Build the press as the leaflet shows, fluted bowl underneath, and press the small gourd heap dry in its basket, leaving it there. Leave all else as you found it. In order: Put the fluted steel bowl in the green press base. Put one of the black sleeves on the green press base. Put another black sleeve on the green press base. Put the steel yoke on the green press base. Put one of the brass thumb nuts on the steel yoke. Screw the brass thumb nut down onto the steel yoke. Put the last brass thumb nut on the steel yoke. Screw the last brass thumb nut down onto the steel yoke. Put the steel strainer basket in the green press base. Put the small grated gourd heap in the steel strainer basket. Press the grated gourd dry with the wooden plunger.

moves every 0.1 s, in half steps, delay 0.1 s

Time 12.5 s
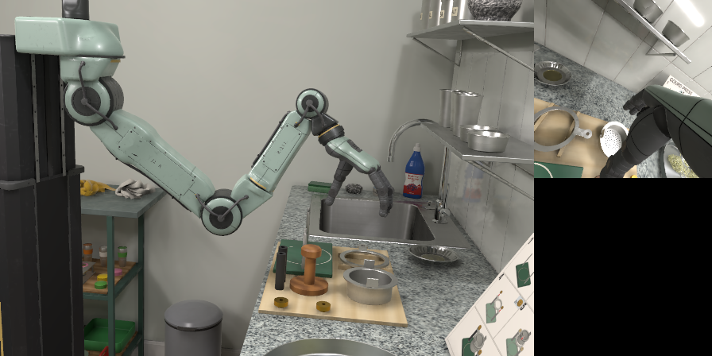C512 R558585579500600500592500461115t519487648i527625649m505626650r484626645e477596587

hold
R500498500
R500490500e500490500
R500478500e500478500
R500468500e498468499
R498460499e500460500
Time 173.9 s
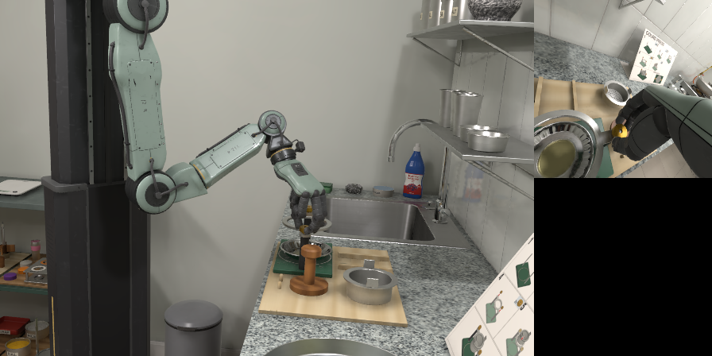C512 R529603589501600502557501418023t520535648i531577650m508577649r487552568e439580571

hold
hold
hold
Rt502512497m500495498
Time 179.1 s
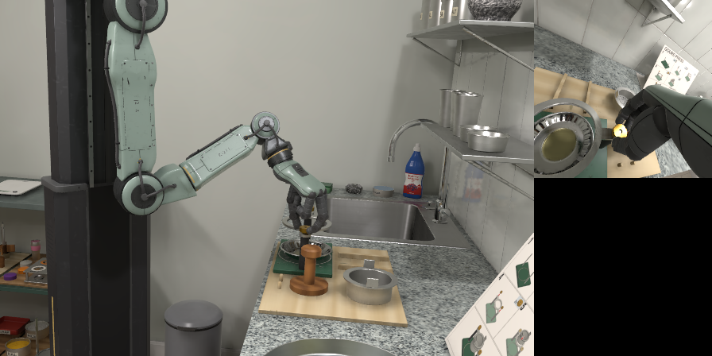C512 R529603589501600502575501433023t520535649i531577650m508577649r486551567e433580567

R500500500500560504500i499494498
R498500499501534503500t501508498m500497499
hold
Rt501507498
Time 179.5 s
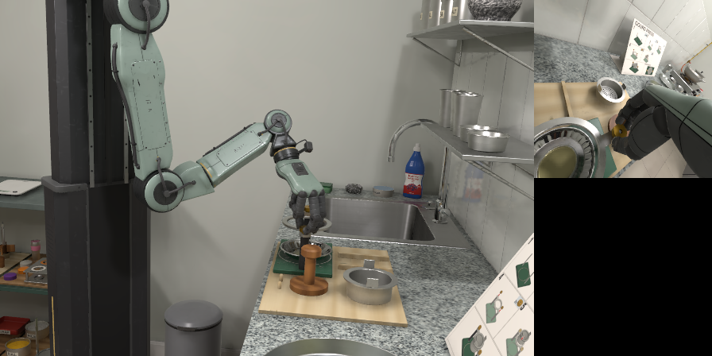C512 R529603589501600502553502415023t520534649i531577650m508577649r486551567e440579572

hold
Rt501506499i499496499m500498500
R500496500t500502500i500499500m500499500
R498494499500492500500t499500500i500501500m500501500
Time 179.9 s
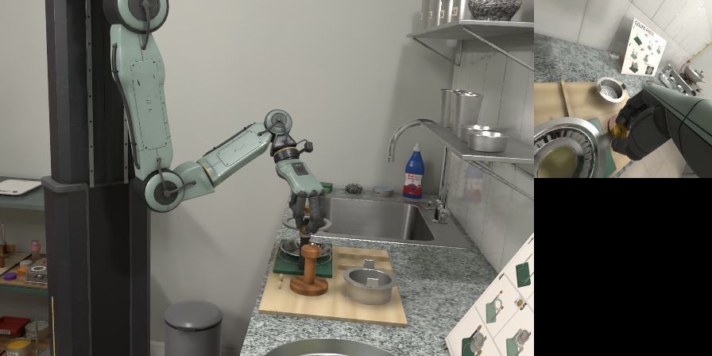C512 R529603589500600502553502415024t520534649i531577650m508577650r486551567e440579572

R498496499500470500500t500499500
R500496500501446498500i500501500m500501500
R500498500501432498500t500499500m500501500
R498500499501426498500t500497500i500503500m500504500
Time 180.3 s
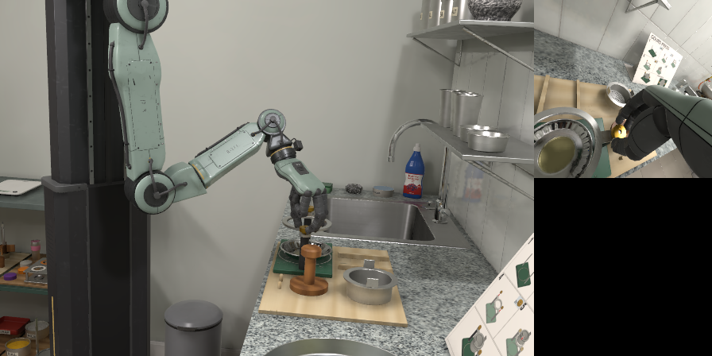C512 R529602589499600502579502439028t520532649i531579650m508579650r486551567e433580567

R500500500499426497500t500495500i499507500m500507500r500499504
R500500500500430496500i499506499m500506500r501497507
R500500500502434496500t499497500i500503500m500503500r501497508
R500498500501436498500r500499507
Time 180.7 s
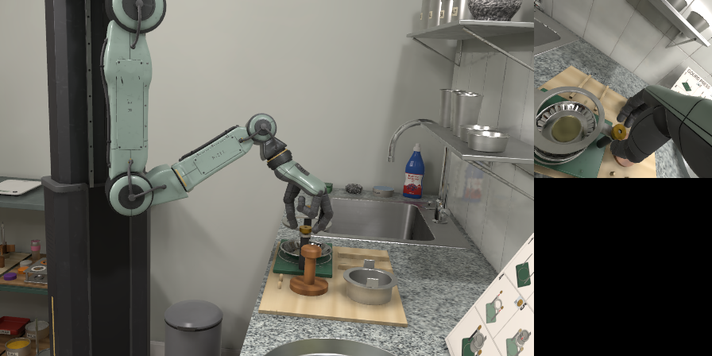C512 R529602589500600502599501488038t520528649i531586650m508585650r487549574e423580564

R502498501501438498500i500499500r500500505
R502500501501438498500
R501500498501438498500r500500502
R501500498501436498500
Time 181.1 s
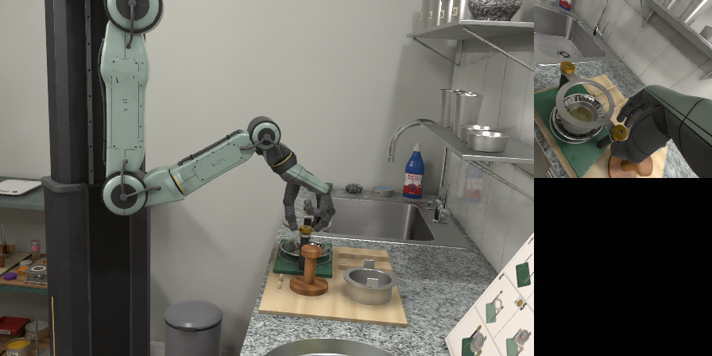C512 R529602589500600501593500536038t519527649i531584650m508585650r486549579e424580565

R500500500501434498500
R500500500501432498500
R503500499500426500500
R503500499500418500500
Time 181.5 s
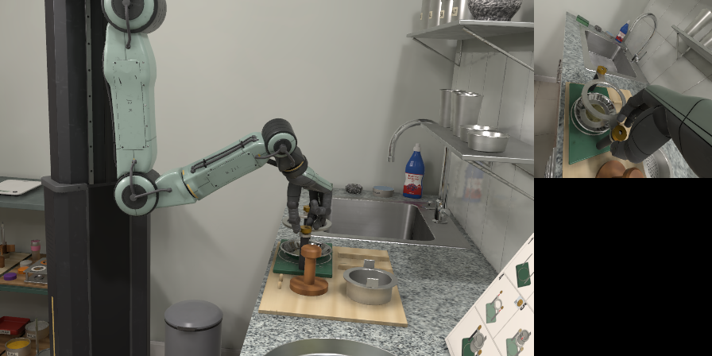C512 R529602589501600502562498578038t519527649i531584650m508585650r486549579e435580565

R502500501500416500500
R500500500500424500500
R500500500499440502500
R500500500499470502500
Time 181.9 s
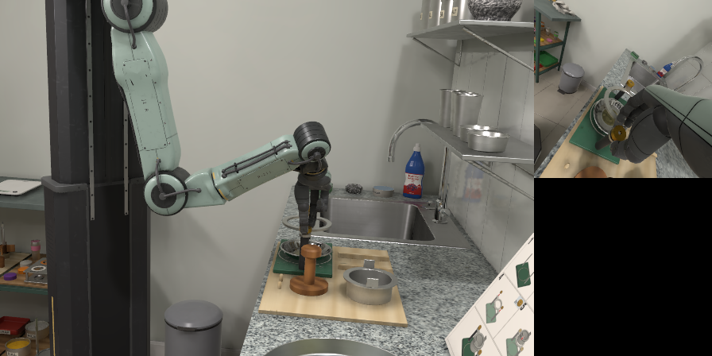C512 R529602589501600502511498599038t519527649i531584650m508585650r486549579e451578563

hold
hold
R498500499500500500500t500502500
R500502500t500505500i500496500m500496500
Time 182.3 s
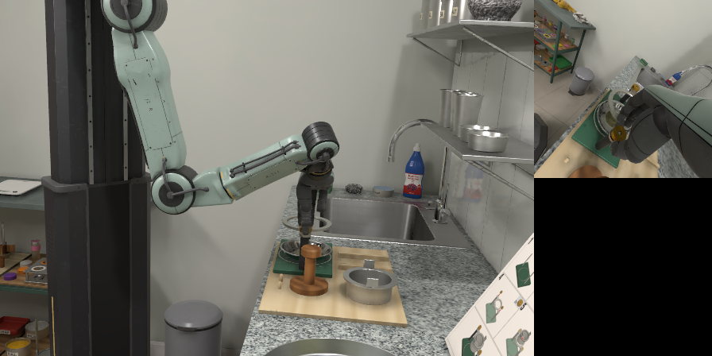C512 R529602589501600502507498600038t519527649i531584650m508585650r486549579e452577563

Rt500506500i500495500m500495500
R500502500t500505500m500495500
R500502500t500502500i500495500m500495500
R500502500500504500500t500503499i500499500m500499500
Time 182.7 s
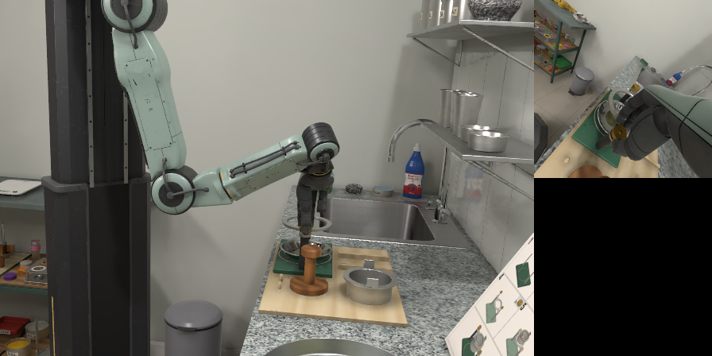C512 R529602589500600502507498600028t519532649i531579650m508579650r486549579e452577563

R499502502499526502500t501511497i499496499m500497498r500500498
R499502502499552502500t502519495i499493498m500494497r500500496
R497500501500572500500t502521494i499491497m500492497
R497500501500584500500t503524493i499490497m499491497r500500497
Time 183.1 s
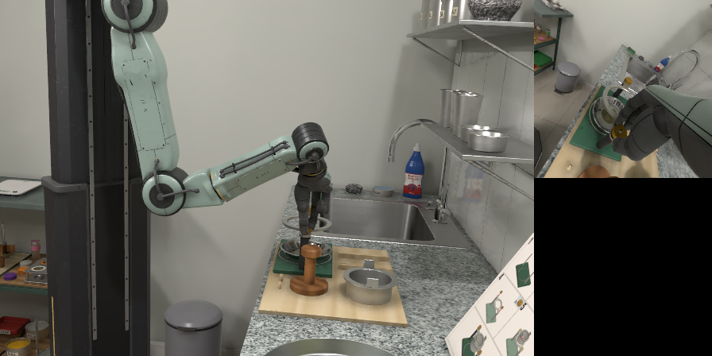C512 R529603589500600502541499591024t519535648i531578650m508578649r486549576e442579564

R499500502502584501500r500500497
R499498502500578500500i498489497m499490497r500500497
R499500502500572500500m500491497r500501497
R499500502500568500500t504521494i498490497m500492497r500501497
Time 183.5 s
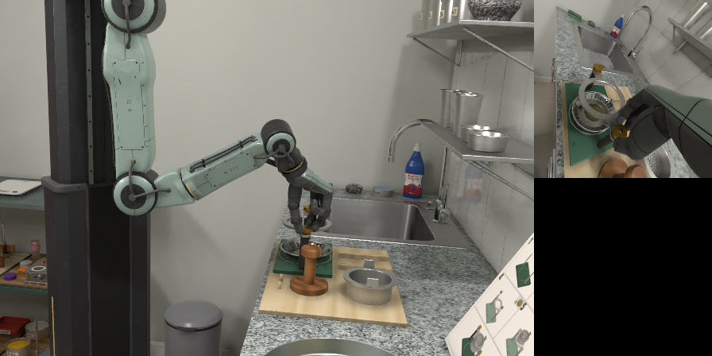C512 R529603589499600502585499552023t518535648i531577649m507577649r486549572e427580565

R499498502500566500500t504520494r500501497
R499500502500564500500t504519495i499491498m500493498r500501497
R500500500500562500500t504517495i499492498m500494498r500501497
R500500500500564500500r500501498
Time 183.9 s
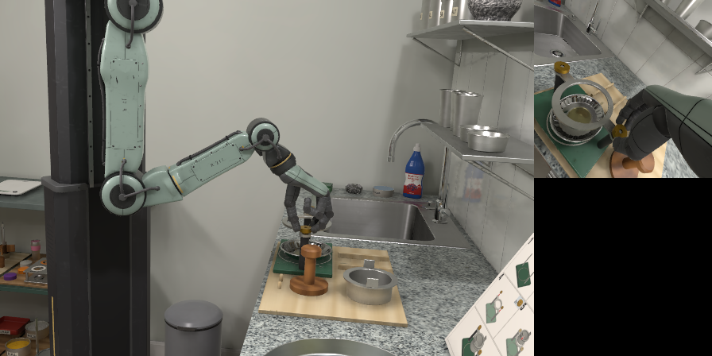C512 R529603589500600503600500506023t519535648i531578650m508577649r486550569e422580564

R499500502499564502500t503516496r500501499
R499500502499564502500t503515496m500495498
R500500500499570502500
R499500502499574502500i499492498
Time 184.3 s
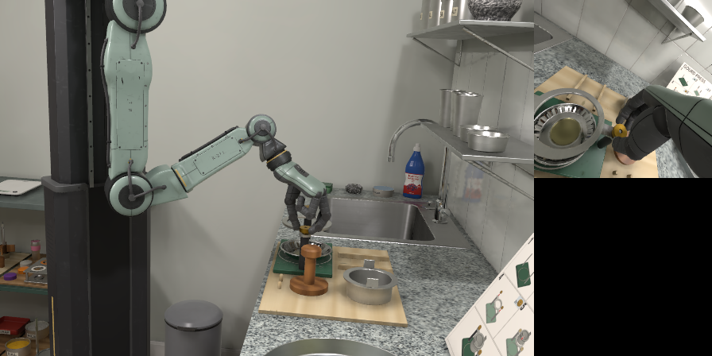C512 R529603589501600503590501457023t520535648i531578650m508577649r486551568e427580564

R499500502499574502500t502515496
R500500500500570504500
R500498500500560504500
R500498500499534502500
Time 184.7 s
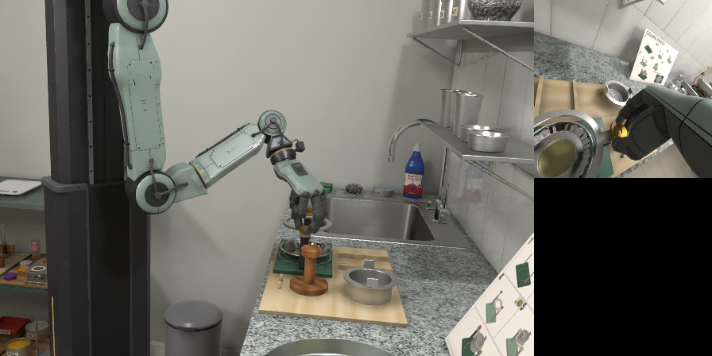C512 R529603589501600503557502418023t520535648i531578650m508577649r486551568e439580571

hold
hold
hold
Rt501514497
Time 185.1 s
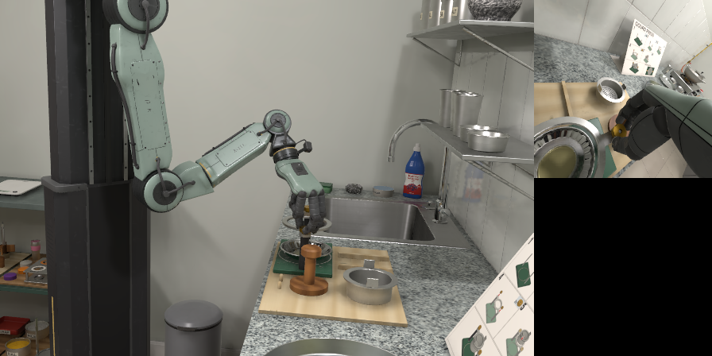C512 R529603589501600502554501416024t520535648i531578650m508577649r486551568e440579572

R500496500t501507498i499496499m500498499
R498494499500496500500t500500499i500501500m500501500
R498494499500474500500t500499500
R500496500500450500500i500501500
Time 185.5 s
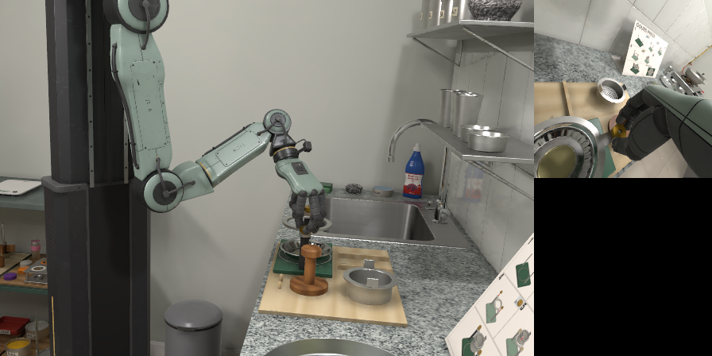C512 R529602589500600502565501424026t520533648i531579650m508578649r486551568e438580571

R498498499501434498500t500499500i500501500m500501500
R498500499501426498500t500498500i500502500m500502500
R500500500501426498500t500495500i500505500m500506500r500499501
R500500500501430498500t500495500r500498506
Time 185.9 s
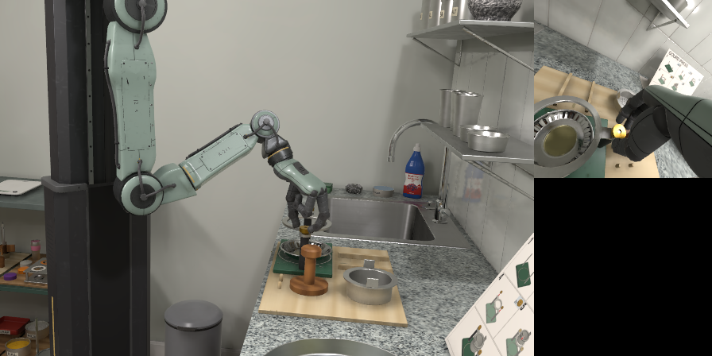C512 R529602589499600502593501462031t519531648i531582650m508581649r486551568e427580565

R500502500502434496500m500504501r500497508
R500500500502436496500r500498508
R500500500501438498500r500499506
R501500498501438498500r500500504
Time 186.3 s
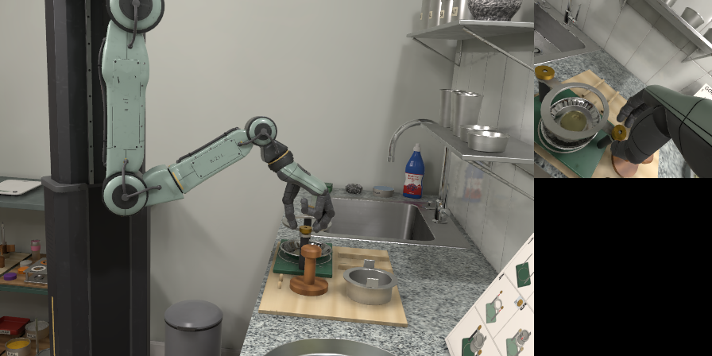C512 R529602589500600502599500511038t519528648i531585650m508585650r486548577e423580564

R501500498501438498500
R500500500501438498500
R500500500501434498500
R500500500500430500500
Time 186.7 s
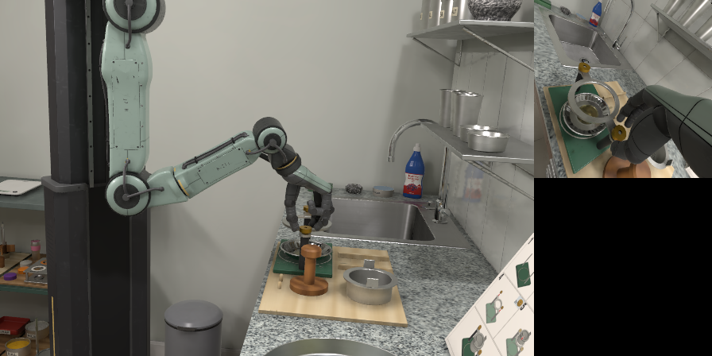C512 R529602589500600502582498557038t519528648i531585650m508585650r486548579e428580565

R503502499500426500500
R503502499500420500500
R500500500500416500500
R500500500500424500500
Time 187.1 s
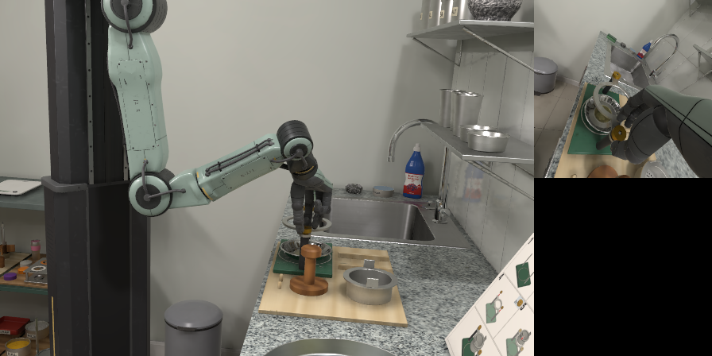C512 R529602589501600502535498593038t519528648i531585650m508585650r486548579e444579564

R500500500500438500500
R500498500500466500500
R499498502499490502500
hold
